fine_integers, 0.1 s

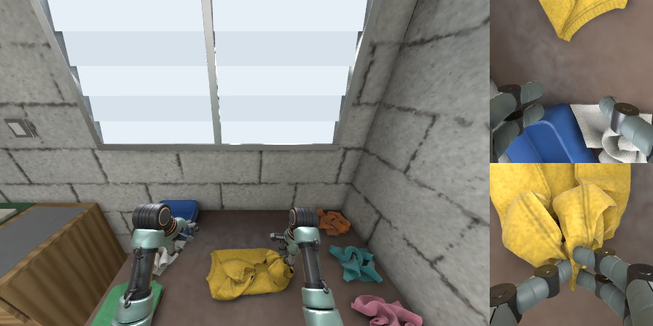R 538 -159 84, 8 11 -99, 100 0 8, 0, tips 0 -6 143, 12 8 145, -12 9 145. L 552 218 162, 37 -13 -92, -79 47 -39, 50, tips 0 34 145, 12 -33 146, -12 -33 147. Base. Head 0 28. Camera 145 -1 712, 88 0 -47, 0 -100 0
53822,-15881,8392,-21986,-22070,-2109,0,0,-623,14253,1151,832,14465,-1151,927,14484,55249,21779,16238,-14287,24627,-4421,4970,0,3412,14537,1152,-3265,14639,-1152,-3271,14678,0,0,0,8,4872

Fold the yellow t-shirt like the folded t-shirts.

53872,-15906,8362,-21988,-22076,-2096,0,0,1719,12763,1152,-1145,13468,-1151,-1140,13460,55291,21762,16199,-14297,24633,-4429,4995,0,3386,14541,1151,-3236,14640,-1151,-3243,14679,148,-4841,-18,6,4896
